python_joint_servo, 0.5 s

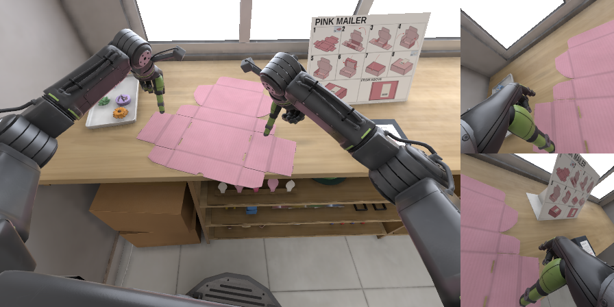R joints 65 12 -62 80 30 -106 86, 570 -67 907, -10 8 -99, 79 -59 -13, 72, tips 15 -12 123, 16 104 124, 6 45 82, -10 41 79, -22 39 80. L joints 67 40 -58 74 47 -79 46, 625 311 909, -13 -5 -99, -93 -33 14, 72, tips 15 12 123, 15 -106 124, 6 -44 74, -10 -40 66, -21 -39 60. Torso joints 408. Base. Head 8 53. Camera 98 12 1369, 59 8 -80, 14 -99 0
right.servo_j([1.139, 0.203, -1.078, 1.394, 0.528, -1.850, 1.503])
right.gripper.move(0.072)
right.move_thumb(0.015, -0.012, 0.123)
right.move_index(0.016, 0.104, 0.124)
right.move_middle(0.006, 0.045, 0.082)
right.move_ring(-0.010, 0.041, 0.079)
right.move_little(-0.022, 0.039, 0.080)
left.servo_j([1.162, 0.704, -1.013, 1.288, 0.826, -1.382, 0.808])
left.gripper.move(0.072)
left.move_thumb(0.015, 0.012, 0.123)
left.move_index(0.015, -0.106, 0.124)
left.move_middle(0.006, -0.044, 0.074)
left.move_ring(-0.010, -0.040, 0.066)
left.move_little(-0.021, -0.039, 0.060)
torso.move(0.408)
base.move(0.000, 0.000, 0.000)
head.move(0.141, 0.924)

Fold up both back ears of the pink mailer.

right.servo_j([1.148, 0.198, -1.156, 1.316, 0.543, -1.762, 1.542])
right.gripper.move(0.055)
right.move_thumb(0.015, 0.000, 0.124)
right.move_index(0.015, 0.095, 0.125)
right.move_middle(0.006, 0.043, 0.075)
right.move_ring(-0.010, 0.040, 0.067)
right.move_little(-0.021, 0.039, 0.060)
left.servo_j([1.142, 0.662, -1.031, 1.211, 0.788, -1.324, 0.816])
left.gripper.move(0.056)
left.move_thumb(0.015, 0.000, 0.125)
left.move_index(0.015, -0.095, 0.126)
left.move_little(-0.022, -0.039, 0.060)
head.move(0.143, 0.922)
